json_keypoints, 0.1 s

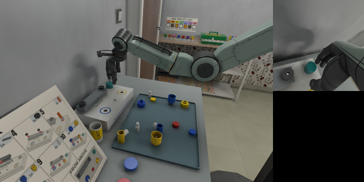R 803 -205 916, 1 0 -100, 47 -88 0, 48, tips 19 22 148, 30 89 150, 8 90 150, -14 48 80. Base. Camera 581 572 1291, 10 -87 -49, -99 -13 4
{"arm": {"points": [801.8, -205.1, 1036.0, 786.4, -174.9, 915.9, 818.8, -235.1, 916.1], "thumb": [18.8, 21.9, 148.2], "index": [30.4, 89.2, 149.9], "middle": [8.4, 89.6, 149.9], "ring": [-13.6, 48.2, 79.6]}, "base": [0.0, 0.0, 0.000]}

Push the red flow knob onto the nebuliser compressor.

{"arm": {"points": [773.3, -188.1, 1036.8, 754.1, -159.0, 916.9, 791.9, -216.6, 916.7], "thumb": [18.3, 21.8, 148.2], "middle": [8.4, 90.3, 149.9], "ring": [-13.6, 48.2, 79.3]}}
